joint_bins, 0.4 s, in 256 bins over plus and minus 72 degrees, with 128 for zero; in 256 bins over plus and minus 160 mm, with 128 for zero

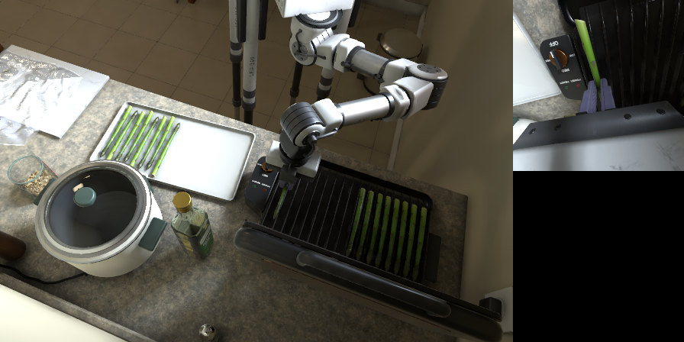R joints -32 105 74 107 72 99 -46, 656 -192 1016, 3 -3 -100, 54 84 0, 9. Torso joints 576. Base. Camera 1008 -377 1756, -47 14 -87, 24 97 3

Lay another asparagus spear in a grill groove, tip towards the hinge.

116 124 130 111 135 131 159 17 128 128 128 128
